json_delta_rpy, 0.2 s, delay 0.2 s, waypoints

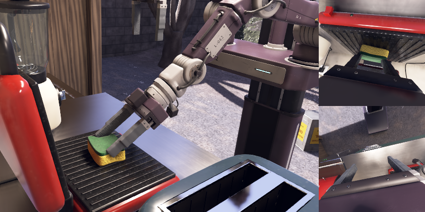R 434 -179 286, 0 0 -100, 0 100 0, 110. L 720 59 88, 78 -15 -61, 19 98 0, 69. Camera 1029 579 428, -61 -69 -38, -76 64 7

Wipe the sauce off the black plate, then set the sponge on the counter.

{"right": {"position": {"x": -0.4, "y": -4.4, "z": -0.5}, "rotation": {"roll": 0.1, "pitch": -0.1, "yaw": 0.0}}, "left": {"position": {"x": -7.4, "y": 30.4, "z": -2.8}, "rotation": {"roll": 0.0, "pitch": 0.2, "yaw": -1.1}, "grip": 0.61}}
